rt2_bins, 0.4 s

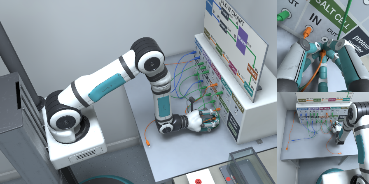R 679 -29 50, 97 -10 -23, -17 -95 -27, 7, tips 0 -12 144, 12 -4 144, 7 9 143, -6 9 143, -11 -4 143. Camera 163 -771 1170, 16 68 -72, 94 -33 -10

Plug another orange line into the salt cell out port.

0 131 128 128 133 124 128 255 128 128 128 128 128 128 128 128 128 128 128 128 128 128 128
